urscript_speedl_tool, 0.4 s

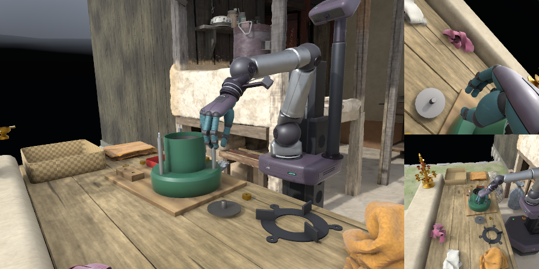R 38 167 739, -9 99 -5, -67 -10 -74, 26, tips 15 26 125, 24 67 125, 7 68 126, -10 40 66, -22 40 59. Base. Camera 347, -1 19 98, 100 4 0

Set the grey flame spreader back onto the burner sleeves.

speedl(in_tool([0.068, 0.033, 0.209, 0.16, 0.07, -0.21]), a=5)
rq_move(185)
set_thumb([0.000, 0.000, 0.000])
set_index([0.000, 0.000, 0.000])
set_middle([0.000, 0.000, 0.000])
set_ring([0.000, 0.000, 0.000])
set_little([0.000, 0.000, 0.000])
set_base([0.000, 0.000, 0.000])
